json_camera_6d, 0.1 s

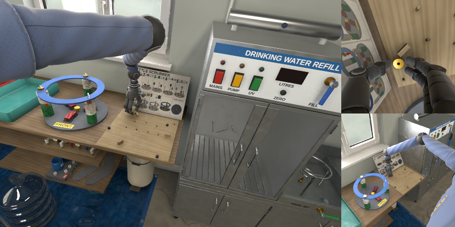R -252 -25 1260, -11 82 56, -50 44 -75, 36, tips 0 -30 177, 15 28 178, -15 28 178. Base. Camera 760, 11 -82 -57
{"arm": {"position": [-0.252, -0.025, 1.260], "rotation": [0.857, 0.366, -0.362, -0.503, 0.438, -0.745], "gripper": 0.036, "thumb": [0.000, -0.030, 0.177], "index": [0.015, 0.028, 0.178], "middle": [-0.015, 0.028, 0.178]}, "base": [0.000, 0.000, 0.000]}

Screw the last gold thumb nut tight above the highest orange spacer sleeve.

{"arm": {"position": [-0.252, -0.022, 1.263], "rotation": [0.857, 0.367, -0.361, -0.502, 0.440, -0.745], "gripper": 0.036, "thumb": [0.000, -0.030, 0.177], "index": [0.015, 0.028, 0.178], "middle": [-0.015, 0.029, 0.178]}, "base": [0.000, 0.000, 0.000]}
